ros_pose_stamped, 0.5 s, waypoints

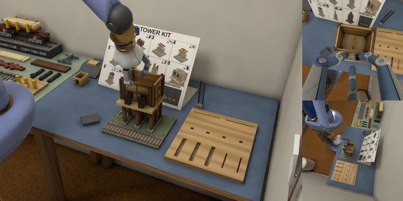R 362 -343 231, 43 6 -90, -31 -93 -21, 36, tips 0 -26 147, 23 13 147, -23 13 147. Base. Camera -429 -750 733, 76 33 -56, 41 -91 1
pose: {position: {x: 0.3617, y: -0.3426, z: 0.2312}, orientation: {x: -0.959, y: 0.177, z: -0.211, w: 0.068}}
gripper: {position: 0.0359}
thumb: {thumb_x: 0.0000, thumb_y: -0.0259, thumb_z: 0.1467}
index: {index_x: 0.0225, index_y: 0.0131, index_z: 0.1469}
middle: {middle_x: -0.0227, middle_y: 0.0126, middle_z: 0.1468}
base: {forward: 0.0000, left: 0.0000, turn_left: 0.000}

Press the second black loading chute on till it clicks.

pose: {position: {x: 0.3524, y: -0.3467, z: 0.2237}, orientation: {x: -0.968, y: -0.128, z: -0.218, w: -0.005}}
gripper: {position: 0.0360}
thumb: {thumb_x: 0.0000, thumb_y: -0.0261, thumb_z: 0.1468}
index: {index_x: 0.0224, index_y: 0.0131, index_z: 0.1469}
middle: {middle_x: -0.0230, middle_y: 0.0127, middle_z: 0.1469}
base: {forward: 0.0002, left: 0.0000, turn_left: 0.000}
